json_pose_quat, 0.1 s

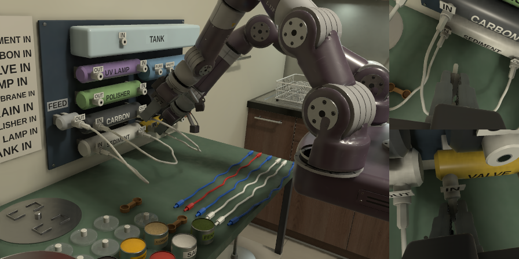R 674 -97 968, 65 -13 -75, 1 -98 18, 11. L 578 103 1085, 64 15 -76, 24 -97 1, 11. Base. Camera -69 917 1398, 49 -81 -32, -85 -53 6
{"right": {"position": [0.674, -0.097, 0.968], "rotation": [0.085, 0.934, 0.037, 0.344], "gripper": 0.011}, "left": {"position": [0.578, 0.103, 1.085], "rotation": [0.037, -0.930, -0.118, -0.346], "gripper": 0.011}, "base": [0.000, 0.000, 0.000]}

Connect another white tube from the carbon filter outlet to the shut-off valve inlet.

{"right": {"position": [0.687, -0.097, 0.969], "rotation": [0.094, 0.932, 0.018, 0.350], "gripper": 0.000}, "left": {"position": [0.581, 0.103, 1.084], "rotation": [0.037, -0.931, -0.117, -0.344], "gripper": 0.000}}
